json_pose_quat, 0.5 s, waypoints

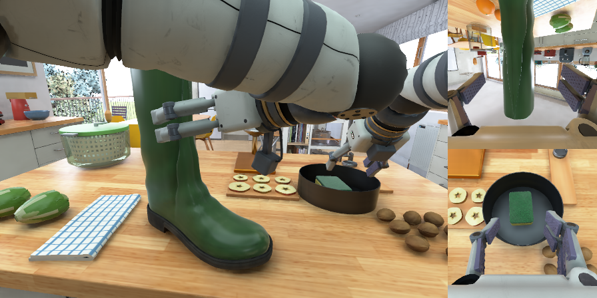R 676 -224 1014, 66 1 -75, 1 -100 0, 78. L 492 108 1138, 57 78 -26, -81 59 0, 120. Camera 156 13 1187, 96 13 -26, 14 -99 0
{"right": {"position": [0.676, -0.224, 1.014], "rotation": [0.002, -0.935, -0.004, -0.353], "gripper": 0.078}, "left": {"position": [0.492, 0.108, 1.138], "rotation": [0.542, -0.361, 0.706, 0.277], "gripper": 0.120}}

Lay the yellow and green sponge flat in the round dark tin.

{"right": {"position": [0.663, -0.224, 1.026], "rotation": [0.001, -0.937, -0.005, -0.349]}, "left": {"position": [0.492, 0.107, 1.138], "rotation": [0.543, -0.360, 0.706, 0.276]}}
